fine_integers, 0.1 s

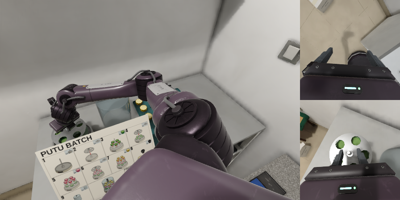R 635 -299 149, 52 -11 -85, -20 -98 0, 42. L 557 264 84, 10 0 -99, 0 -100 0, 110. Base. Head -66 45. Camera 90 -76 749, 28 -65 -70, -92 -40 0
63502,-29903,14905,29543,-2999,8400,4244,55723,26375,8393,-31369,-3,-1640,11000,0,0,0,-11567,7794

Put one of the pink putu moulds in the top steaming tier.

62289,-30039,18688,29510,-2992,8451,5841,55686,26365,8397,-31368,-1,-1641,11000,8,7,1,-11557,7796
